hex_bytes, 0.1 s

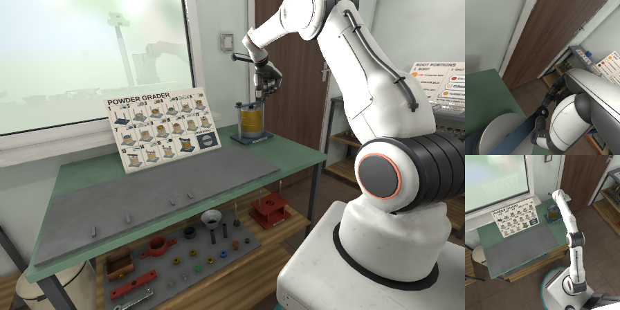R 142 213 1059, -1 100 0, 53 0 85, 11, tips 24 44 154, 26 88 156, 9 64 89, -14 61 79, -31 59 72. Base. Camera 392, -2 43 90, 100 6 0

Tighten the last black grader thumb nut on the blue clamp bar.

7FF7FA8017FE7E8956FFF800800800800800800800800800800800800800800800800800800
